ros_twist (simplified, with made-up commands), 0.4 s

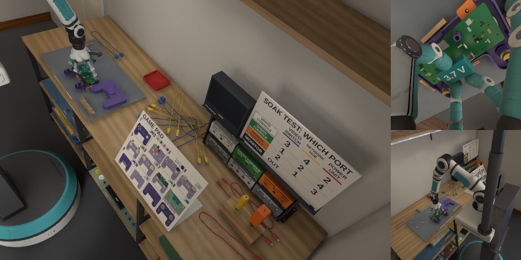R 536 78 879, 2 -1 -100, -99 11 -2, 25, tips 0 -21 132, 89 -29 145, 12 17 133, -12 17 133, -90 -29 145. Base. Camera 40 -1109 1983, 51 37 -78, 73 -66 17

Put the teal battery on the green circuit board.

twist: {linear: {x: -0.006, y: 0.002, z: -0.012}, angular: {x: 0.00, y: 0.00, z: 0.14}}
gripper: {position: 0.010}
thumb: {thumb_x: 0.000, thumb_y: 0.000, thumb_z: 0.000}
index: {index_x: 0.000, index_y: 0.000, index_z: 0.000}
middle: {middle_x: 0.000, middle_y: 0.000, middle_z: 0.000}
ring: {ring_x: -0.003, ring_y: 0.000, ring_z: -0.001}
little: {little_x: 0.000, little_y: 0.000, little_z: 0.000}
cmd_vel: {linear: {x: 0.000, y: 0.000}, angular: {z: 0.000}}
